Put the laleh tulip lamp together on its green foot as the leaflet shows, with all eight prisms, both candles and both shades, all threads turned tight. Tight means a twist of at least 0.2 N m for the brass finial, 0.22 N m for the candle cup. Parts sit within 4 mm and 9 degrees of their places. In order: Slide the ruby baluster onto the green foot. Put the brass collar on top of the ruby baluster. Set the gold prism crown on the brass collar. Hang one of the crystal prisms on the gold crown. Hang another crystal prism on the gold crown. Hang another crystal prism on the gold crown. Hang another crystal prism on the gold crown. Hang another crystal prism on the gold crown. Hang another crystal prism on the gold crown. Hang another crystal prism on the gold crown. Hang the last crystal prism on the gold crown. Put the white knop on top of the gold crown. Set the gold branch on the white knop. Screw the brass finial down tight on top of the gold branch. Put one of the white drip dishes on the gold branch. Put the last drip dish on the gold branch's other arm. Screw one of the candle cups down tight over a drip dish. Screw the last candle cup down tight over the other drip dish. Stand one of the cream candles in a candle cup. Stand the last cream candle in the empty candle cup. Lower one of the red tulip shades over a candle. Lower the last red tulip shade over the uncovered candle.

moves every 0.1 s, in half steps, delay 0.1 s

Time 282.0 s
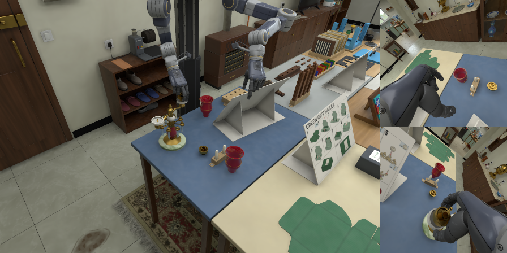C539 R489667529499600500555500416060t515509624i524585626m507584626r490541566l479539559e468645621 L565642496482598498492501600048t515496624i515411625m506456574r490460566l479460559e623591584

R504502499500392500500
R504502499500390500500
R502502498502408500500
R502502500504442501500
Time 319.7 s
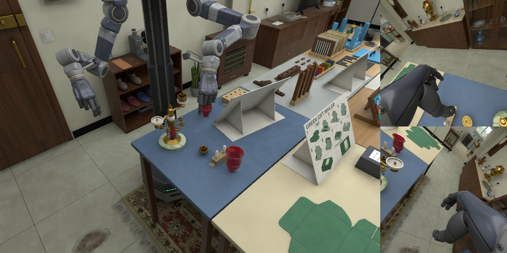C539 R396651474501600500560499420060t515509624i524584625m506584625r490540566l479539559e379641556 L511642468482598499499500600048t515496624i515411625m506456574r490460566l479460559e572592552

B506457489
B506464492
B505473494
B503483498
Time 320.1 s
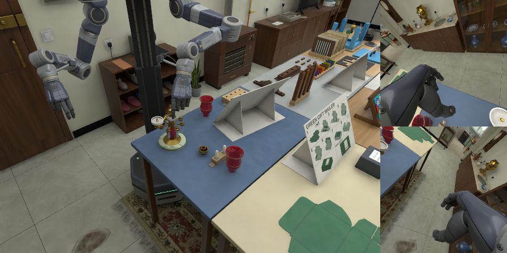C539 R370651470501600499557499418060t515509624i524584625m506584625r490540566l479539559e359641551 L485641460483598500503501600048t515496624i515411625m506456574r490460566l479460559e552592541

hold
hold
L508502502500500500500
hold
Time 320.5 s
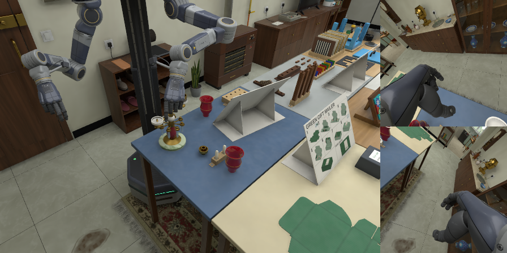C539 R364651468501600499556499417060t515509624i524584625m506584625r490540566l479539559e355641550 L479642456482598500503501600048t515496624i515411625m506456574r490460566l479460559e548592539

hold
hold
hold
hold
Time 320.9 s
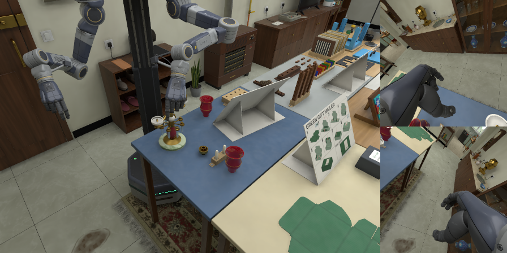C539 R364651468501600499556499417060t515509624i524584625m506584625r490540566l479539559e355641550 L479642457483598500503501600048t515496624i515411625m506456574r490460566l479460559e548592538

hold
hold
R506500500 L518522505500502500500
R502502498500500500500 L527544514500502498500
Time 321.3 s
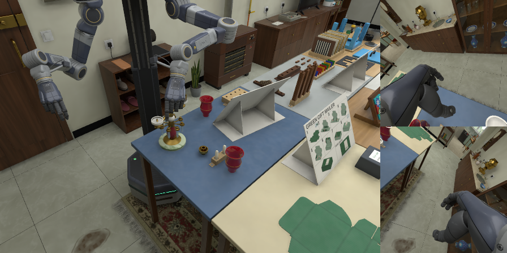C539 R364651468501600499556499417060t515509624i524584625m506584625r490540566l479539559e354641550 L479642457483598500503501600048t515496624i515411625m506456574r490460566l479460559e548592538

L541566522500504494500
L551580527500506494500e518514531
L554586531500506494500
R504502496 L556588533500506494500
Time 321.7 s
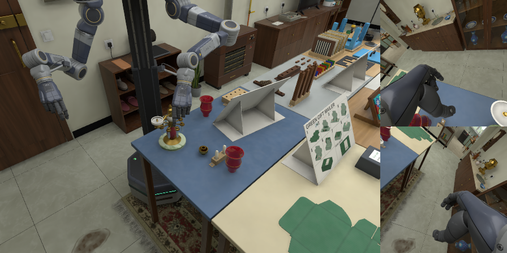C539 R364651468501600499556499417060t515509624i524584625m506584625r490540566l479539559e355641550 L487654462486599500506501600048t515496624i515411625m506456574r490460566l479460559e552597546

L554590533500506494500
L554590531502506494500e510524537
L554590531502506494500e508520537
L554592533500506494500e506524538
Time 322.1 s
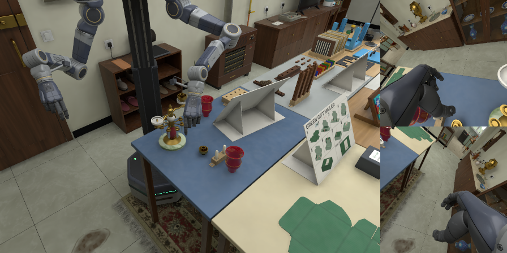C539 R364651468501600499556499417060t515509624i524584625m506584625r490540566l479539559e355641550 L499673470491600500510501599048t515496624i515411625m506456574r490460566l479460559e555603555

L554592535500506494500
L552594533502506494500
L548594531502506494500
L544590531502506494500e494532532
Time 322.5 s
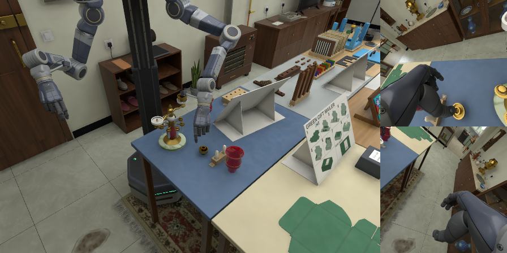C539 R364651468501600499556499417060t515509624i524584625m506584625r490540566l479539559e355641550 L511692478496600500514501599048t515496624i515411625m506456574r490460566l479460559e555608561

L535578524502506496500e494528528
L521564515502504498500e492532528
L510542507e494530532
hold
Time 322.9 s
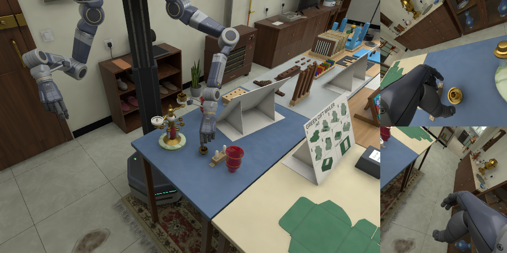C539 R364651468501600499556499417060t515509624i524584625m506584625r490540566l479539559e354641550 L518707483500600499517501599048t515496624i515411625m506456574r490460566l479460559e554611561

hold
hold
Li501499500m500500501
Lt500503501i502494501m500499512
Lt500509500i505490500m499486535
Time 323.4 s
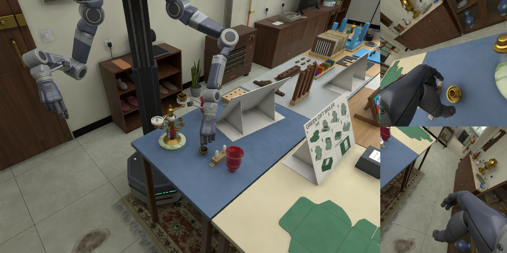C539 R364651468501600499556499417060t515509624i524584625m506584625r490540566l479539559e354641550 L518708484501600499517501599048t515496624i515411626m506456575r490460566l479460559e553611561

Lt500513499i506489499m499463546
Lt500512498i507489498m500443537
Lm501457518
Lt500504499m501474502
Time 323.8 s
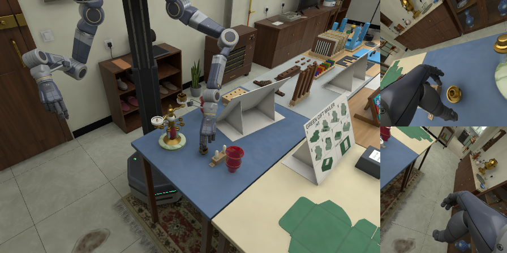C539 R364651468501600499556499417060t515509624i524584625m506584625r490540566l479539559e354641550 L518708484501600499517501599090t515510623i523396625m505412625r490460566l479460559e553611561

Lm501488499
hold
hold
L502522500t500486502i500512501m500511500
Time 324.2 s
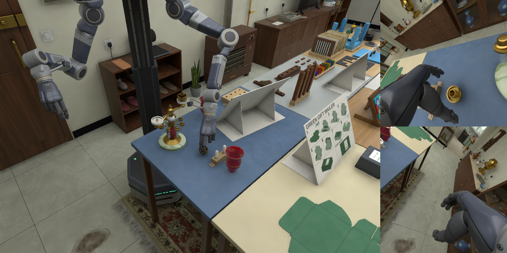C539 R364651468501600499556499417060t515509624i524584625m506584625r490540566l479539559e354641550 L518708484501600499517501599096t515512623i524394624m506394625r490460566l479460559e553611561

L502532500t500483502i500516501
L500542502504504502500t500484501i500514501m500512500
L500548502t500489500i500511500m500512500
L500556502t500496500i500505500m500510500
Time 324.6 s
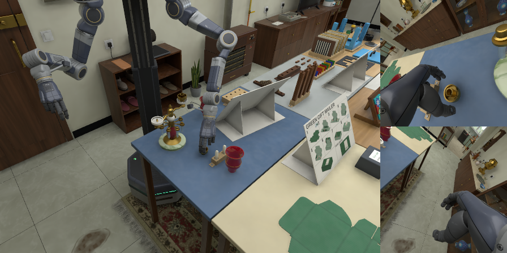C539 R364651468501600499556499417060t515509624i524584625m506584625r490540566l479539559e354641550 L518713484501600500518500598072t515495625i524410626m506407625r490460566l479460559e552613559

L502558502t500497500i500504500m500505500
L502542502t500497500i499500500m500499500
Lt500492500i500502500m500501500r500500499l500500499
Lt500499500i500501500r500499500l500501500
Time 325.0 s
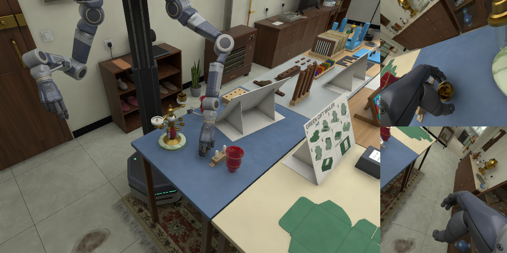C539 R364651468501600499556499417060t515509624i524584625m506584625r490540566l479539559e354641550 L518720484501600500518500598062t515491625i523415626m506413625r490460566l479460559e548616556

Lt500495500i500504500m500506500r500500499l500500499
Lt500498500m500504500r500500501l501500501
Lt500490500i500511500m500511500
Lt500490500i500512500m500512500
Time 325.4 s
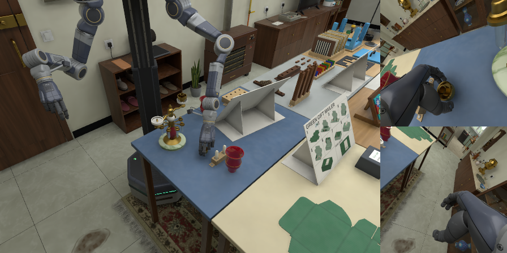C539 R364651468501600499556499417060t515509624i524584625m506584625r490540566l479539559e355641550 L518720484501600500518500598052t515486625i523418626m506418625r490460566l479461559e548616556

L502516500t500494500i500508500m500508500
Lt500497499i500500499m500499499r500500499
Lt501489498i499501499m500500499r500500497l500500497
Lt501484497i499504499m500503498
Lt501486497i499506499m500505498r500500497
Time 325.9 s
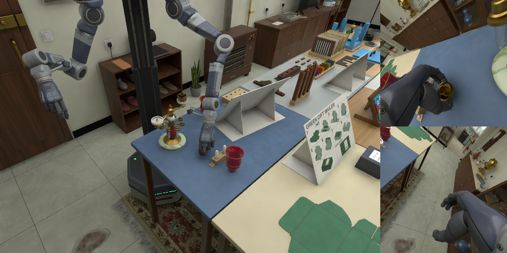C539 R364651468501600499556499417060t515509624i524584625m506584625r490540566l479539559e354641550 L518720484501600500518500598044t515482625i524423625m506423625r490460565l479461559e548616556

Lt501485497i499510499m500509498r500500497l501500498
L502512500r500500497l501499498
L502506500r500500497l501499498
L500484500504498502500r500500497l500500498
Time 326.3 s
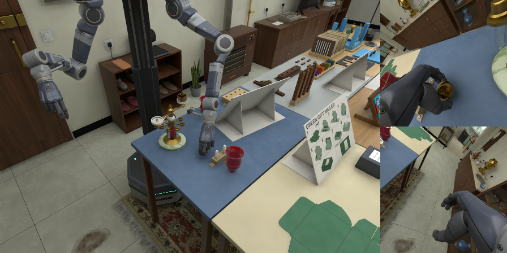C539 R364651468501600499556499417060t515509624i524584625m506584625r490540566l479539559e354641550 L518720484501600500518500598042t515481624i523423625m506424625r490460561l479460556e548616556

L496462500504494504500
L484434497502488504500r500499497l500500498
L470414496502482502500
L464404496500478500500
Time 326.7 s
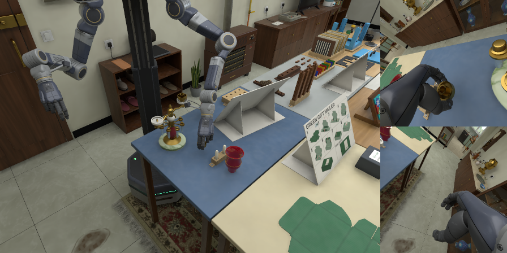C539 R364651468501600499556499417060t515509624i524584625m506584625r490540566l479539559e354641550 L515710484499600501513500599042t515481624i523424626m506424625r490460559l479460553e551617565

L460404496500478500500r499499499l500499499e490526541
L456408495502478500500e489516511
L454412495502478500500e486516491
L448414497502478502500r500499499l500499499e482516473
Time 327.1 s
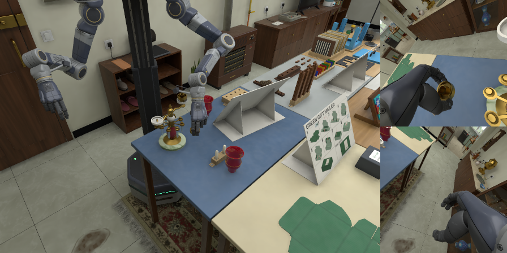C539 R364651468501600499556499417060t515509624i524584625m506584625r490540566l479539559e355641550 L505684484500600500493500600042t515481624i523424626m506424625r490459557l478459552e550621573

L442416499502480502500e477512453
L434422498502480500500e468510432
L428428498504478500500e457506413
L418442499504478500500e442504398
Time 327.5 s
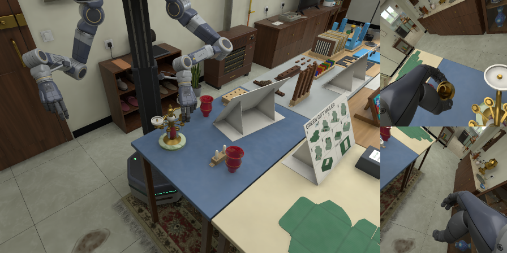C539 R364651468501600499556499417060t515509624i524584625m506584625r490540566l479539559e354641550 L492665483499600500476500597042t515481624i523424626m506424625r490458556l478458551e546624566

L408460499502480500500e428502390
L402486498502480500500e412502391
L406506497502480500500e404504402
L430522498500486500500e416504431
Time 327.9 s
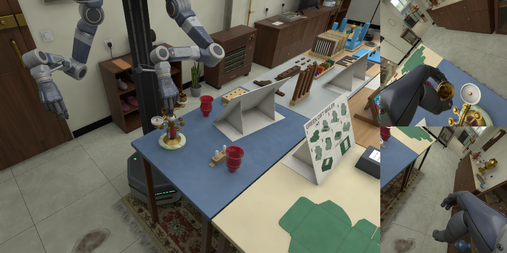C539 R364651468501600499556499417060t515509624i524584625m506584625r490540566l479539559e355641550 L471657484499600501460499592042t515481624i524424626m506424625r490458556l478458551e534625548

L458530500500490500500
L484524499
hold
hold
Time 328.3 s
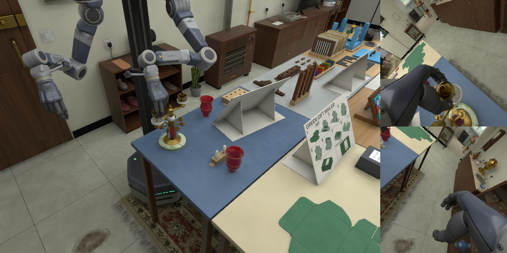C539 R364651468501600499556499417060t515509624i524584625m506584625r490540566l479539559e355641550 L462661484499600500454499589042t515481624i523424626m506424625r490458556l478458551e525627541

hold
hold
hold
L502504496
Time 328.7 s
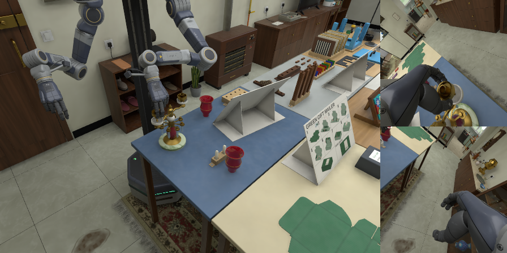C539 R364651468501600499556499417060t515509624i524584625m506584625r490540566l479539559e355641550 L463661484499600500455499589042t515481624i523424626m506424625r490458556l478458551e525627541

L502506496
L504506496
hold
hold
hold
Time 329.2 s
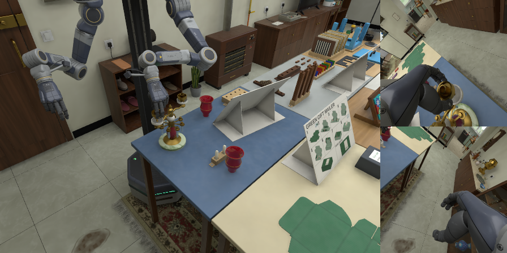C539 R364651468501600499556499417060t515509624i524584625m506584625r490540566l479539559e355641550 L462661484499600500455499589042t515481624i523424626m506424625r490458556l478458551e525627541

L502506498
L500510498500500498500
L500512500
L500514500
L500514500
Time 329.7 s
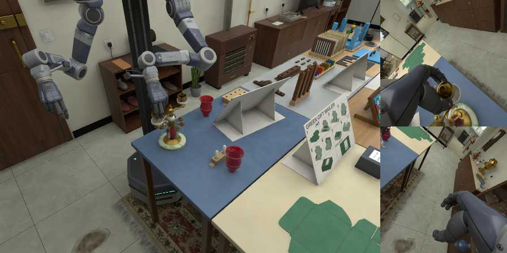C539 R364651468501600499556499417060t515509624i524584625m506584625r490540566l479539559e355641550 L462662484500600500455500589042t515481624i523424626m506424625r490458556l478458551e524627541

L500514498500500498500
L502512498
L504512498
L504514496
